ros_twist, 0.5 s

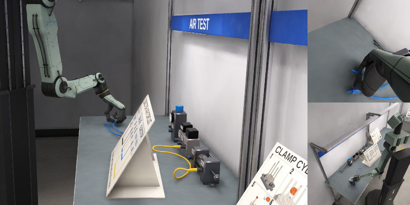R 191 459 8, -3 -14 -99, 90 43 -9, 0, tips 23 44 127, 25 69 130, 8 53 82, -13 49 73. Base. Camera 1143 -1322 565, -37 91 -21, 92 38 3

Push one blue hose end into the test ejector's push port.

twist: {linear: {x: 0.000, y: 0.000, z: 0.073}, angular: {x: 0.00, y: 0.00, z: 0.00}}
gripper: {position: 0.000}
thumb: {thumb_x: 0.000, thumb_y: 0.000, thumb_z: 0.000}
index: {index_x: 0.000, index_y: -0.002, index_z: -0.002}
middle: {middle_x: 0.000, middle_y: 0.001, middle_z: -0.008}
ring: {ring_x: 0.000, ring_y: 0.003, ring_z: -0.007}
cmd_vel: {linear: {x: 0.000, y: 0.000}, angular: {z: 0.000}}
